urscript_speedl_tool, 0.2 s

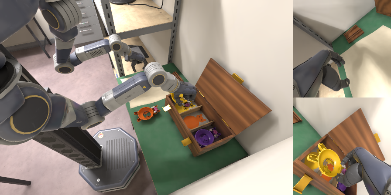R 164 503 362, 21 96 -20, 90 -12 41, 16, tips 15 25 124, 15 66 125, 7 45 63, -10 42 56, -22 42 51. L -62 582 686, 0 100 0, -92 0 -38, 45, tips 15 -17 124, 24 -77 125, 6 -77 126, -10 -40 66, -22 -40 59. Base. Camera 656, -2 79 61, 100 3 0

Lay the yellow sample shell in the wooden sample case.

speedl(in_tool([0.044, 0.071, 0.001, -0.31, 0.15, -1.12]), a=5) # right
rq_move(253) # right
set_thumb([0.000, 0.000, 0.000]) # right
set_index([0.000, 0.000, 0.000]) # right
set_middle([0.000, 0.000, 0.000]) # right
set_ring([0.000, 0.000, 0.000]) # right
set_little([0.000, 0.000, 0.000]) # right
speedl(in_tool([0.000, 0.000, 0.000, 0.00, 0.00, 0.00]), a=5) # left
rq_move(136) # left
set_thumb([0.000, 0.000, 0.000]) # left
set_index([0.000, 0.000, 0.000]) # left
set_middle([0.000, 0.000, 0.000]) # left
set_ring([0.000, 0.000, 0.000]) # left
set_little([0.000, 0.000, 0.000]) # left
set_base([0.000, 0.000, 0.00])
